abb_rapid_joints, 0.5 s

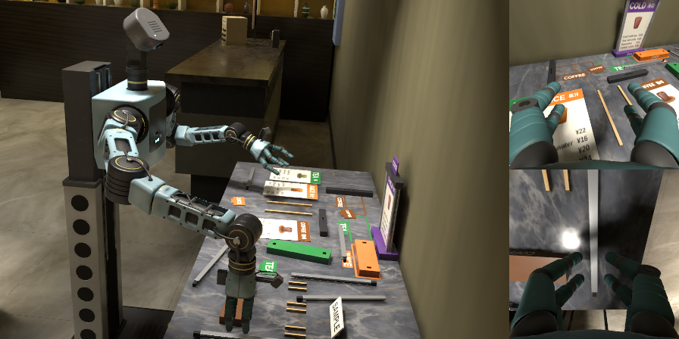R joints 68 72 -78 60 89 -79 78, 459 -584 56, 0 0 -100, -1 -100 0, 30, tips 19 -23 131, 19 23 131, -19 23 131, -19 -23 131. L joints -19 43 8 129 -141 38 -84, 513 278 141, 87 -27 -40, -29 -96 0, 92, tips 19 54 131, 19 -54 131, -19 -53 132, -19 54 131. Torso joints 634. Base. Camera 554 -1590 782, -7 94 -34, 99 10 5
T_ROB_R: MoveAbsJ [68.2,72.2,-78.2,59.7,88.8,-79.1,77.5], vmax, fine, tool0;
T_ROB_R: g_MoveTo 30.0;
T_ROB_R: Set_thumb [18.7,-23.3,130.8];
T_ROB_R: Set_index [18.6,22.9,130.7];
T_ROB_R: Set_middle [-18.6,22.5,130.7];
T_ROB_R: Set_ring [-18.6,-22.9,130.9];
T_ROB_L: MoveAbsJ [-19.4,43.3,8.0,128.6,-140.8,37.9,-83.6], vmax, fine, tool0;
T_ROB_L: g_MoveTo 92.1;
T_ROB_L: Set_thumb [18.6,54.1,131.1];
T_ROB_L: Set_index [18.6,-54.2,131.3];
T_ROB_L: Set_middle [-18.6,-53.3,131.6];
T_ROB_L: Set_ring [-18.6,54.3,130.9];
Set_torso [633.7];
Set_base [0.0,0.0,0.0];

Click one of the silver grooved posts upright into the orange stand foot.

T_ROB_R: MoveAbsJ [62.3,71.5,-78.8,58.6,90.6,-72.1,76.7], vmax, fine, tool0;
T_ROB_R: g_MoveTo 30.3;
T_ROB_R: Set_thumb [18.7,-23.6,130.9];
T_ROB_R: Set_index [18.6,23.2,130.8];
T_ROB_R: Set_middle [-18.6,22.9,130.8];
T_ROB_R: Set_ring [-18.6,-23.4,130.8];
T_ROB_L: MoveAbsJ [-19.4,43.2,7.9,128.6,-140.9,38.0,-83.6], vmax, fine, tool0;
T_ROB_L: g_MoveTo 92.0;
T_ROB_L: Set_thumb [18.6,53.6,131.0];
T_ROB_L: Set_index [18.6,-54.1,131.3];
T_ROB_L: Set_middle [-18.6,-53.7,131.6];
T_ROB_L: Set_ring [-18.6,54.6,130.8];
Set_base [0.1,0.0,0.0];
